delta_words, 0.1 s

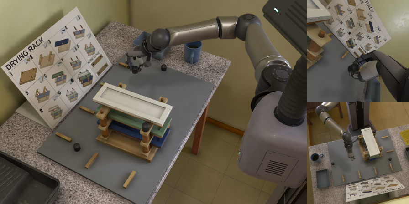R -59 886 947, -1 100 1, -86 -2 50, 16, tips 13 24 104, 20 54 105, 5 53 105, -9 36 47. Base. Camera 1055, 1 75 66, 100 -1 0

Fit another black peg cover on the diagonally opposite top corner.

R left 26 up 37 near 57 ccw 3 tipleft 1 close 15t502522492i498488496m500489496r500500500 B500500500
